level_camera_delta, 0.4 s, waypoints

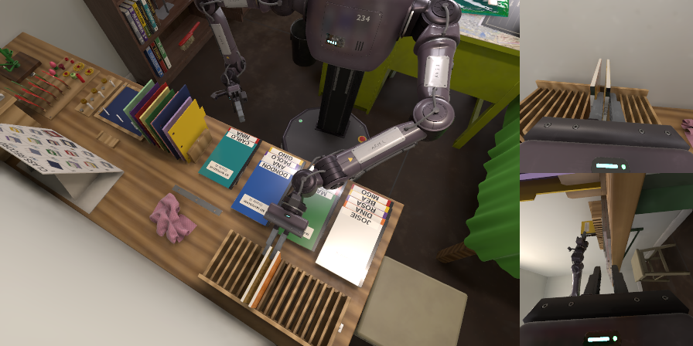R -146 937 703, 26 0 -97, 0 100 0, 20. L -33 769 135, -49 20 -85, -87 0 50, 10. Base. Camera 950, -7 90 43, 100 8 0

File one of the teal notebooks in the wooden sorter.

R500500500 L510494525501502499514 B500500500
